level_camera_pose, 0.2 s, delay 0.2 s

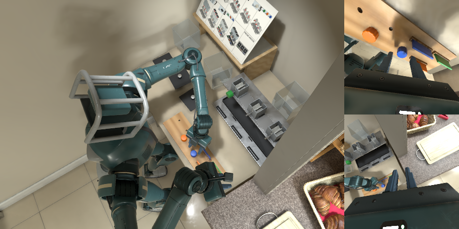R 77 949 192, 56 82 14, 26 -1 -96, 20. L -28 1324 433, -22 94 -26, 77 0 -63, 47. Base. Camera 1392, -10 90 42, 99 11 0
R519737298556582514526499404020 L493831358478594474577500437047 B500500500

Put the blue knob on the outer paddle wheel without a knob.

L491840355478594473577500437047
